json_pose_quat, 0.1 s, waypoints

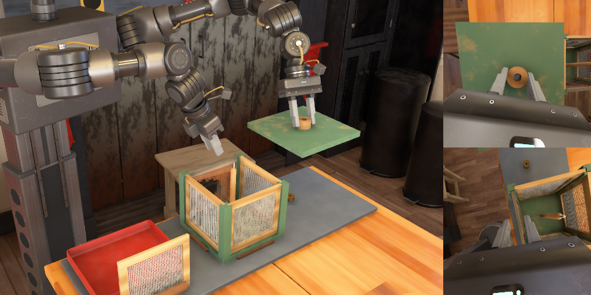R 540 151 1123, 9 41 -91, 97 -22 0, 30. L 665 381 1162, 37 -20 -91, -47 -89 0, 38. Base. Camera 1292 -702 1714, -58 68 -46, 75 66 2
{"right": {"position": [0.540, 0.151, 1.123], "rotation": [0.135, -0.764, -0.608, -0.167], "gripper": 0.030}, "left": {"position": [0.665, 0.381, 1.162], "rotation": [0.051, 0.948, -0.234, 0.210], "gripper": 0.038}, "base": [0.000, 0.000, 0.000]}

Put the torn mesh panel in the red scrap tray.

{"right": {"position": [0.539, 0.149, 1.069], "rotation": [0.135, -0.764, -0.608, -0.169]}, "left": {"position": [0.665, 0.382, 1.162], "rotation": [0.054, 0.947, -0.236, 0.210], "gripper": 0.000}, "base": [0.000, 0.000, 0.001]}
